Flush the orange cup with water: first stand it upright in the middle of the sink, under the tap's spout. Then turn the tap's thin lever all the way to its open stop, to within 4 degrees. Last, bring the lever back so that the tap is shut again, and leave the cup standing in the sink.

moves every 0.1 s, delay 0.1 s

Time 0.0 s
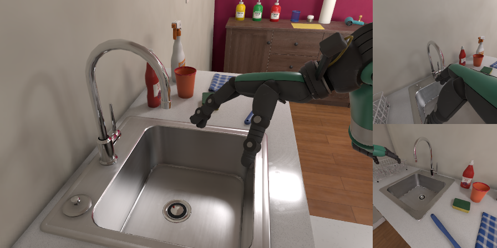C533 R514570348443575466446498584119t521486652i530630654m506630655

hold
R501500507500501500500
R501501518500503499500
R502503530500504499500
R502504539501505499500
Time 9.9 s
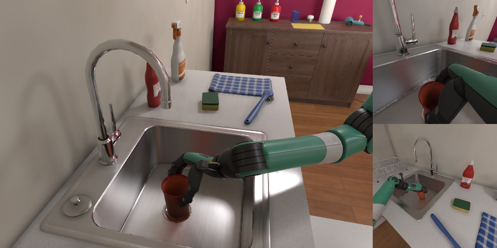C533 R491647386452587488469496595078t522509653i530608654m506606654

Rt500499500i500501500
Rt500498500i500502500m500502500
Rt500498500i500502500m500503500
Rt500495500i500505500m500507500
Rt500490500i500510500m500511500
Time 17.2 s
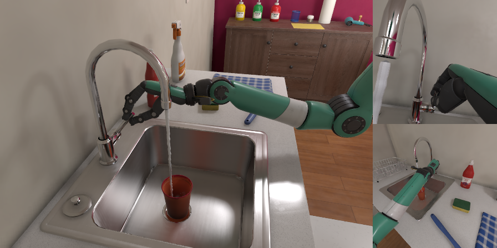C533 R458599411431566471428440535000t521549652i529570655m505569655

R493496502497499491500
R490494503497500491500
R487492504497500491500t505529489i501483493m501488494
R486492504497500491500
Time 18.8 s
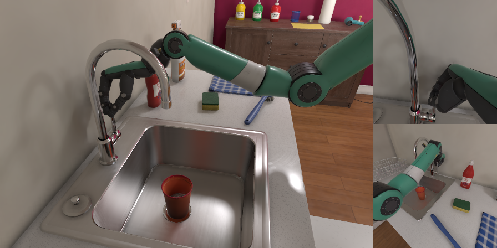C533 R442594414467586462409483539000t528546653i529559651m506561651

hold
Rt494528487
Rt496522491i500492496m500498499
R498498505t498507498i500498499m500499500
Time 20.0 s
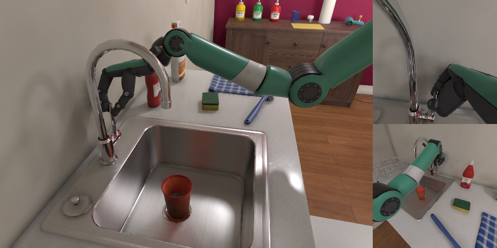C533 R443592415466586462410482540020t524535653i529575653m506575653

R504484502t498493500i500511501m500511501
R507477505m500512501
R513472508500500501500t499500500i500502500m500503500
R521470512500501502500t500497500i500504500m500504500
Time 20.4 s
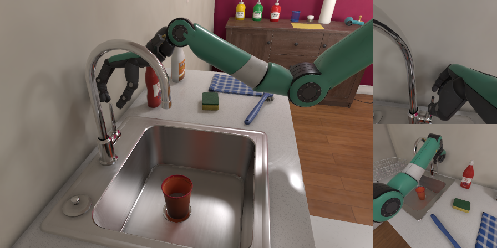C533 R447583417466586462410482540035t522530653i530585654m506585654

R528471515501502502500t500492500i500509500m500509500
R535475518501502502500t500486500i500515500m500515500
R538480518500501503500t500483500i500517500m500517500
R538487516500501503500t500482500i500517500m500517500
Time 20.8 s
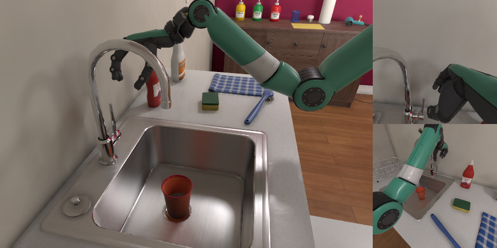C533 R461572424460584464413477543061t522518653i530599655m506599654

R535493512501500502500t500482500i500517500m500517500
R525503501t500482500i500516500m500517500
R514512491500497499500t500485500i500515500m500517500
R503516486500497498500t500486499i500514499m500515500
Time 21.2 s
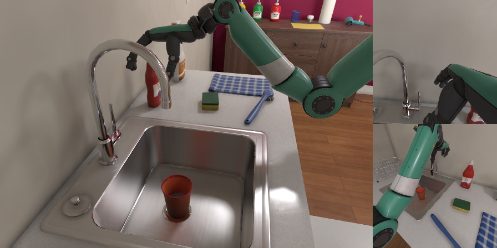C533 R472572425459584465413475541106t521495653i530621655m506621655

R498514488500497498500t500491499
R497508493
R499502498
hold
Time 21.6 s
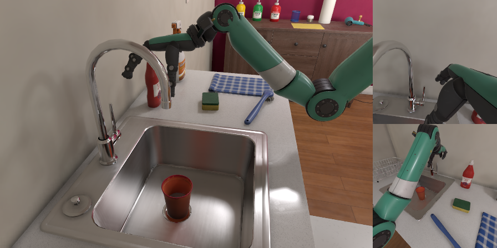C533 R472576422461585464411476539119t521487652i530630653m506630655

hold
hold
hold
hold
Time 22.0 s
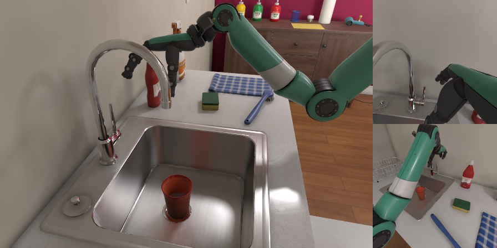C533 R472576422461585463411476539119t522486652i530630653m506630654

hold
hold
hold
hold
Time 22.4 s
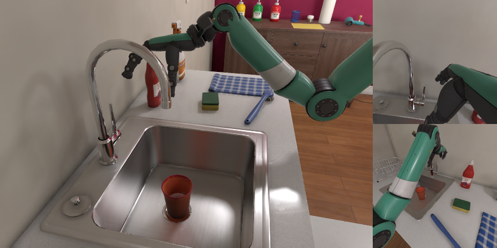C533 R472576422461585463411476539119t522486652i530630653m506630654

hold
hold
hold
hold
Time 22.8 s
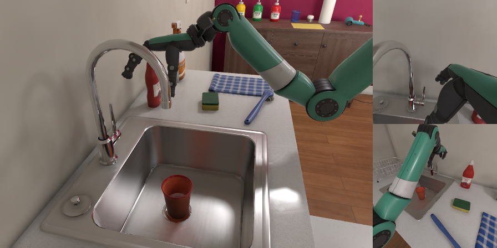C533 R472576422461585463411476539119t522486652i530630653m506630654

hold
hold
hold
hold
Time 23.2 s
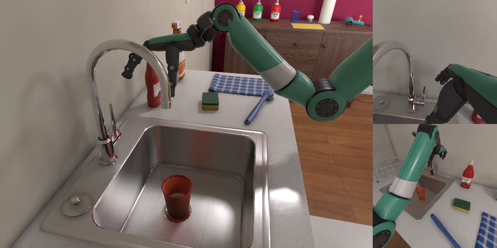C533 R472576422461585463411476539119t522486652i530630653m506630654

hold
hold
hold
hold
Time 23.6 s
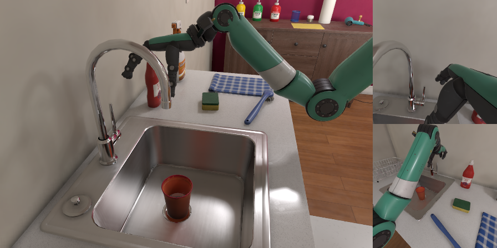C533 R472576422461585463411476539119t522486652i530630653m506630654

hold
hold
hold
hold
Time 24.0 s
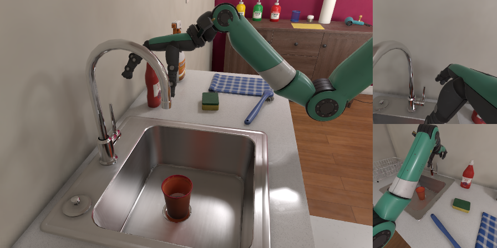C533 R472576422461585463411476539119t522486652i530630653m506630654

hold
hold
hold
hold
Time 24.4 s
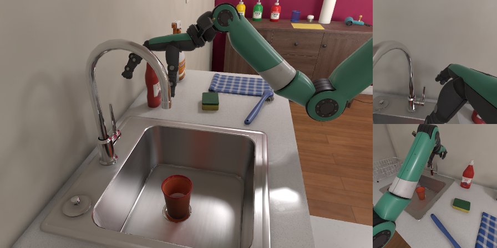C533 R472576422461585463411476539119t522486652i530630653m506630654

hold
hold
hold
hold
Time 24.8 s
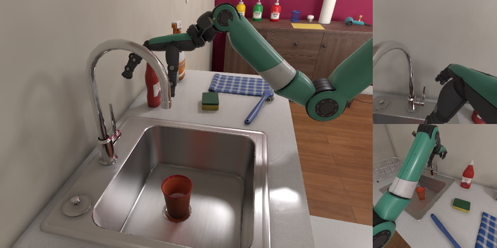C533 R472576422461585463411476539119t522486652i530630653m506630654

hold
hold
hold
hold
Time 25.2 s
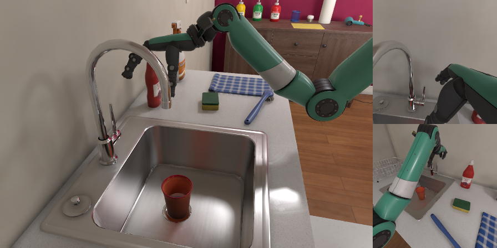C533 R472576422461585463411476539119t522486652i530630653m506630654

done
